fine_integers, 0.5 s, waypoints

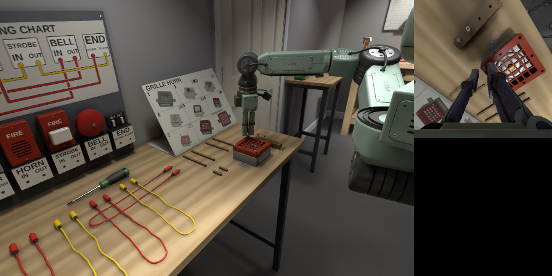R 692 -107 87, 2 -2 -100, -85 52 -3, 17. Base. Camera 130 483 449, 73 -52 -44, -60 -80 -6
69233,-10681,8682,-15308,27295,-381,1695,0,0,0

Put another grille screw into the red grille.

68296,-14298,9386,-27153,15864,-176,1698,7,-28,-2
